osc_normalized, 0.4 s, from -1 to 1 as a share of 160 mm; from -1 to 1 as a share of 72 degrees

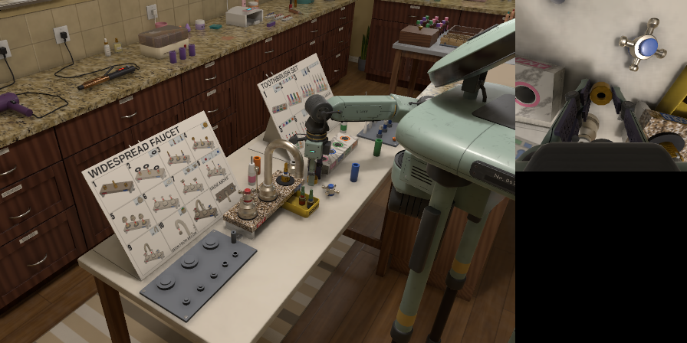R 581 -7 880, 0 0 -100, -51 86 0, 34. Base. Camera -210 918 1664, 64 -55 -54, -65 -76 0

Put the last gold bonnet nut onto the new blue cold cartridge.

[0.003, 0.005, 0.263, 0.001, 0.000, 0.230, 0.59, 0.000, 0.000, 0.000]
